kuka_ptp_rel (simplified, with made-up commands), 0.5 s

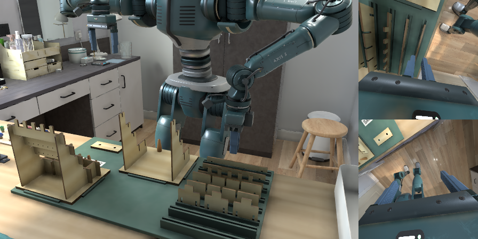R joints 88 59 -72 138 -80 101 -100, 298 -198 312, 1 0 -100, 0 -100 0, 110. L joints 82 81 -117 119 70 -60 -30, 315 371 79, 1 -1 -100, -95 -30 -1, 17. Torso joints 484. Base. Camera 1035 727 487, -73 -57 -38, -61 79 -1

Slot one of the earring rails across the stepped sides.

L: PTP_REL {A1 -2.24, A2 -1.60, A3 -0.79, A4 -3.78, A5 -0.15, A6 3.38, A7 -3.22}
